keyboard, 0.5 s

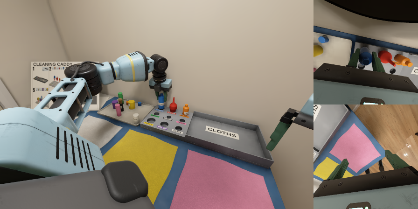R 284 203 131, 0 100 0, 57 0 -82, 110. L 29 315 616, 11 97 20, 90 -1 -43, 35. Base. Head 55 30. Camera 406, 0 50 87, 100 0 0

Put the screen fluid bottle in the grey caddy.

L> d1 f5 s1 x4
